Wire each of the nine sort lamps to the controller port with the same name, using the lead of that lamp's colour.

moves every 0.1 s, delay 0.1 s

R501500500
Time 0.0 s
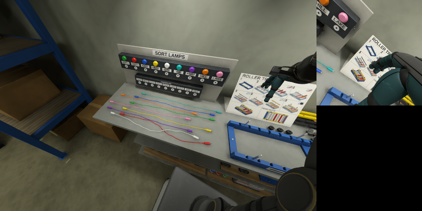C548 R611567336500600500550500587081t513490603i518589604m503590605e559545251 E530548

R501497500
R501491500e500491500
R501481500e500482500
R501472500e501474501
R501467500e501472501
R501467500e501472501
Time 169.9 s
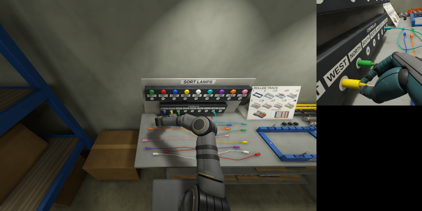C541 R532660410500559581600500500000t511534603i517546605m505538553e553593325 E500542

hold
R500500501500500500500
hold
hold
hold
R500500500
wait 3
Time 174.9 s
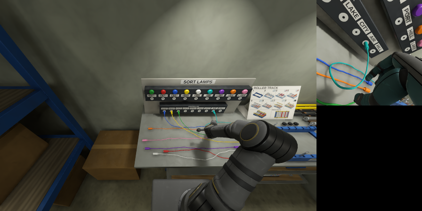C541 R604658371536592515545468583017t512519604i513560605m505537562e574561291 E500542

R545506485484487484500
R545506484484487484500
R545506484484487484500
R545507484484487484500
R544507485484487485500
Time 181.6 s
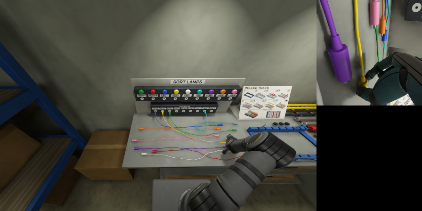C541 R643679356571570499502500600003t515529603i515551604m505538553e589578294 E500542

R497468502500498500500t501508498i501492498e490478488
R492455504500494500500
R484447506500489500500t500508498
R476442511500484500500t500510497i501490497
R469440516500480500500t500512496i501488496
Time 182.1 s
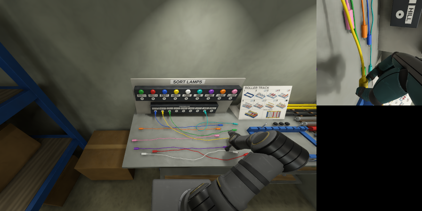C541 R640664358571571504494500600004t515529604i514551605m505538553e585570289 E500542

R465440520500477500500t500514495i502486495
R461442522499476500500t501517494i503483494
R458447524499475500500t501519493i503481492
R454453526499474500500t501521491i503479490
R450460529500474500500t502523490i505476489
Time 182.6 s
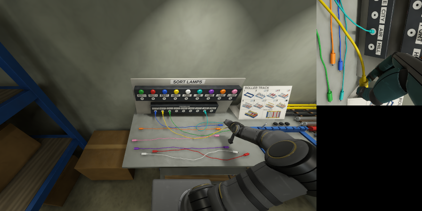C541 R623640368565571528460500592002t515530604i513551605m505538552e581559273 E500542

R446467531501474499500t501523490
R441475532501474500500
R437481532501474500500t502523489
R434486531501474500500e518517506
R433489529500474500500t501521491i504480491
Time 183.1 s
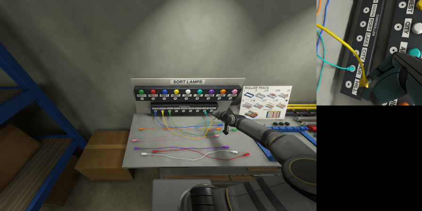C541 R602631379553571547434501575002t514530604i513551605m505538552e586563268 E500542

R432490526500474500500t500512496i502487495
R433490523500475501500t500509497i502490496
R433490521500475501500t500509497
R433490520500475501500
R434491518500474500500
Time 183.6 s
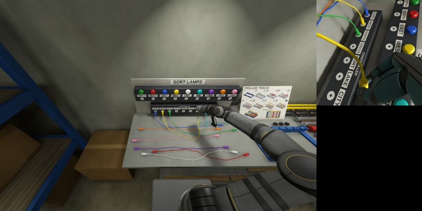C541 R575627389534571562412500547003t513529604i513551605m505538552e592570274 E500542

R434491517500474500500
R434491517500474500500
R437492518500476501500
R443494517500478501500
R453498521500482500500t501512496i502489496
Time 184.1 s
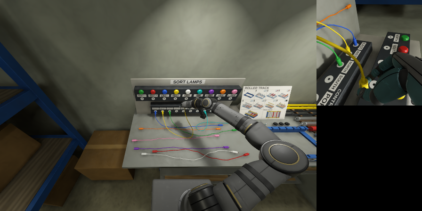C541 R546623397508571570401500511003t513529604i514551605m505538552e593581290 E500542

R466501527500487500500
R478505531500492500500
R488507530t501514495i502486495
R495506523t501517494i502483494
R499504514501499500500t501515495i501485495
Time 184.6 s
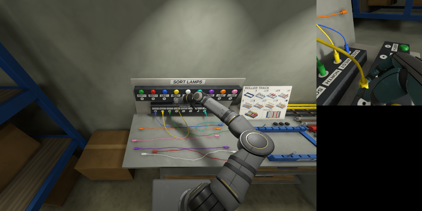C541 R536625407500571570400500499003t513529604i515551605m505538552e589587302 E500542

R500501506t502510497i500490497
Ri501490496
hold
hold
hold
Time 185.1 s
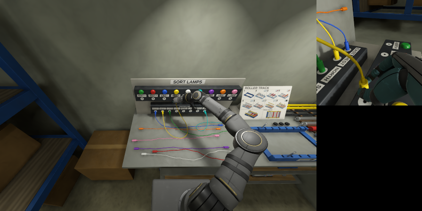C541 R536625410499571571400500498003t512529604i513551605m505538552e587589305 E500542

hold
hold
hold
R501499500
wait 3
R501499502497503500500
R501499505495505500500
R501498507495504500500
R500499508
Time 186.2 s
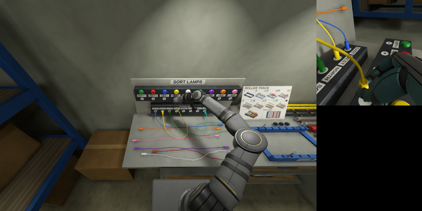C541 R536625410501572569400500501003t512529604i513551605m505538552e586588305 E500542

R500499507
R500500506
R501499505
R501500504
R501500504t501512496i501489496
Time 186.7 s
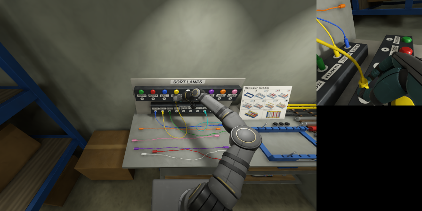C541 R536625413502574567400500502003t513529604i513551605m505538552e584588308 E500542

Rt501514495i502486495
Rt502517494i503484494
Rt502519492i504482492
Rt502522491i504479491
Rt502524489i500477488
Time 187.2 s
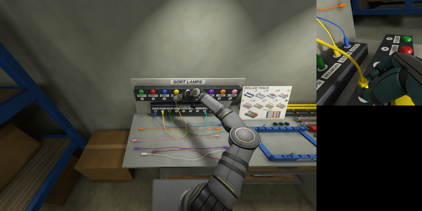C541 R537625413502574567400500503003t514529604i517550605m505538552e583588309 E500542

R499500500500500500500
Ri503477489
hold
R500500502
hold
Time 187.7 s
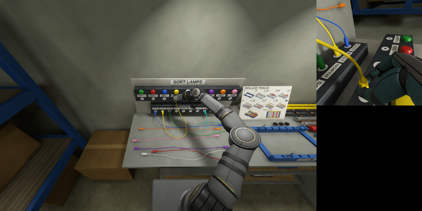C541 R536625413502574567400500503002t513530604i514550605m505538552e584588308 E500542

hold
hold
R500499502499501500500
R500499503498501500500t505529485i505472484
R501499505t505530484i505470483
R502499507t505531483
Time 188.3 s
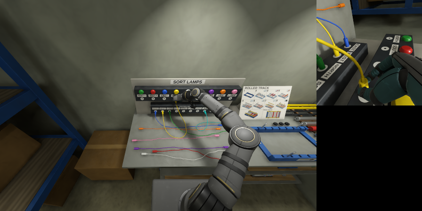C541 R536625413502575566400500503002t513530604i514550605m505538552e583588309 E500542

R503500509
R504500510500501500500
hold
hold
hold
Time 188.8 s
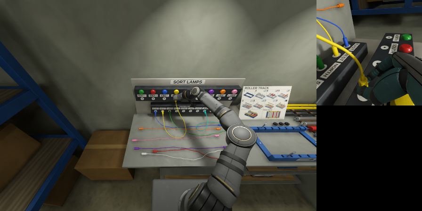C541 R536624415502576565400500503002t515530603i514551605m505538552e582588311 E500542

hold
R504502507503499499500t504536476i508463474
R505503507505497499500t504538475i508462472
R505503508505497500500t504538474i508462471
R506502509i509461471
R505502510
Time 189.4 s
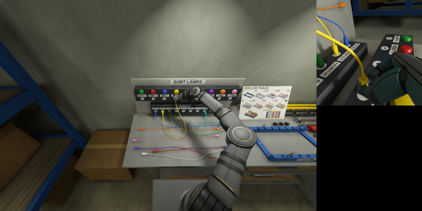C541 R537625415500573568400500500000t516532603i514552605m505538552e583590311 E500542

R505501510
hold
R504501509
hold
hold
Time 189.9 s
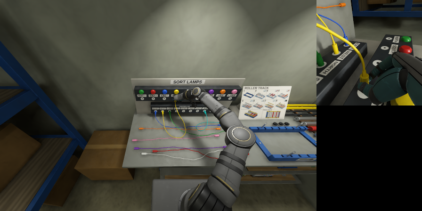C541 R537624416499573568400500499000t518535601i513555605m505538552e582591312 E500542

hold
Rt500518491i504475490
R503502506t499500500i500499500
Rt499499500i500501500
R502502504
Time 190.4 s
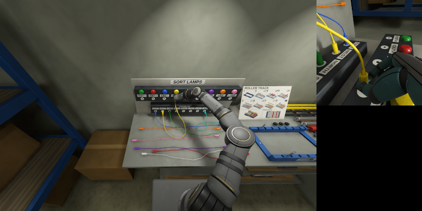C541 R537625417500573569400500500001t520534602i513557605m505538552e582591311 E500542

hold
R500500498
R499500494t496496502m500499510
R498500489501500500500t495502500i501490497m500499508
R498500484t497512496i502482494m500499504
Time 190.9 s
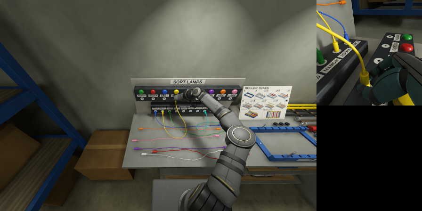C541 R537625416500573569400500500003t517531603i513557605m506537557e582591310 E500542

R497500481502499500500t501518493i503482494m500500497
R497500481t503516493i502486496m500500497
R497500483t503512496i502489497m500500497
R498500488t502507497i500492498m500500497
Rt501504499i500494499
